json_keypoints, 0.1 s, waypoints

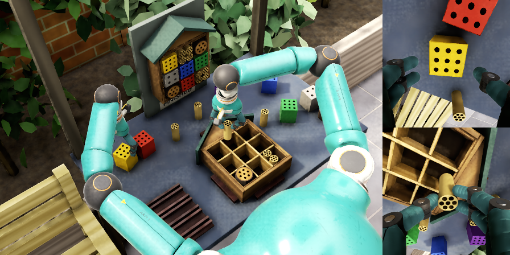R 470 -151 154, 8 -12 -99, 87 50 2, 17, tips 0 -17 145, 12 16 146, -12 18 146. L 652 143 97, 1 0 -100, -92 -39 -1, 72, tips 0 45 145, 12 -44 147, -12 -43 147. Base. Camera -215 451 1222, 54 -36 -76, -61 -79 -5
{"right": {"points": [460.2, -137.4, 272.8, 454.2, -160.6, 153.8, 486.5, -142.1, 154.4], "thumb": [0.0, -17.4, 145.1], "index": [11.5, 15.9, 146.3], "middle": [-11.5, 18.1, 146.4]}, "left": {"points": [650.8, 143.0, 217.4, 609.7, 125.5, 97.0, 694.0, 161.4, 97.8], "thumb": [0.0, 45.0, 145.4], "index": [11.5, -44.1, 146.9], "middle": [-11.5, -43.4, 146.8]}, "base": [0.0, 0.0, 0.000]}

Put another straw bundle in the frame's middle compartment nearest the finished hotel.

{"right": {"points": [458.6, -135.0, 261.3, 459.0, -154.8, 142.4, 478.3, -143.5, 142.7], "thumb": [0.0, -7.8, 141.3], "index": [11.5, 9.1, 144.0], "middle": [-11.5, 9.3, 143.4]}, "left": {"points": [650.7, 142.3, 217.6, 609.5, 124.5, 97.3, 693.1, 161.3, 97.9], "thumb": [0.0, 45.3, 145.4], "index": [11.5, -44.5, 146.9], "middle": [-11.5, -43.6, 146.7]}, "base": [0.0, 0.1, 0.000]}
